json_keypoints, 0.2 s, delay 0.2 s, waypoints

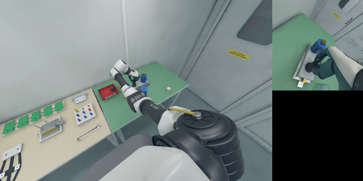R 573 -371 119, 0 0 -100, -16 -99 0, 24, tips 17 29 124, 24 67 125, 6 69 125, -10 40 63, -21 39 56. Base. Head -34 50. Camera 58 -47 701, 53 -36 -77, -56 -83 0
{"arm": {"points": [572.9, -371.2, 239.1, 576.7, -349.0, 119.1, 569.4, -392.7, 119.0], "thumb": [16.5, 28.7, 123.8], "index": [24.2, 67.1, 124.9], "middle": [5.6, 68.9, 125.3], "ring": [-9.7, 39.9, 62.8], "little": [-20.8, 39.3, 56.3]}, "base": [0.0, 0.0, 0.000], "head": [-0.597, 0.874]}

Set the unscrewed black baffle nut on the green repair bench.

{"arm": {"points": [571.9, -371.4, 239.5, 562.4, -359.0, 119.6, 580.1, -382.6, 119.4], "thumb": [15.6, 43.3, 119.1], "index": [22.9, 59.3, 123.1], "middle": [5.8, 60.4, 122.3], "ring": [-9.7, 39.9, 58.8], "little": [-20.9, 40.5, 53.0]}, "base": [0.0, -0.5, 0.000], "head": [-0.593, 0.873]}
